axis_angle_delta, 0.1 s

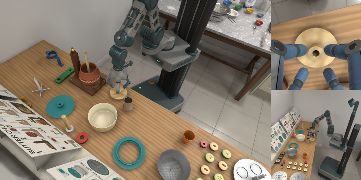R 511 125 80, 0 0 -100, 58 82 0, 50, tips 0 -35 157, 35 0 157, 0 34 157, -34 0 158. Base. Camera 855 718 921, -39 -48 -79, -83 56 7

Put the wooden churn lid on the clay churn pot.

position: 0.0 0.0 -0.6; index: 0.0 0.0 0.0; middle: 0.0 0.0 0.0; ring: 0.0 0.0 0.0
